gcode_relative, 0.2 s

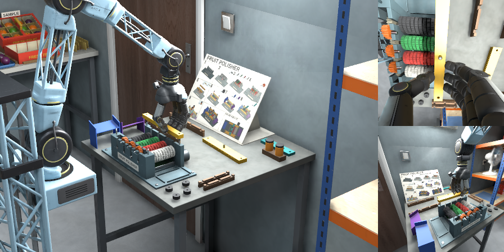R 544 -52 154, 1 3 -100, 100 -4 1, 19, tips 0 -26 175, 30 16 178, 0 16 178, -30 16 178. Base. Camera -761 -1801 1104, 57 72 -40, 78 -62 0

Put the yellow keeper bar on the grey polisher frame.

G91 G1 X0.1 Y0.1 Z-1.0 A0.0 B0.0 C0.0 S4.0
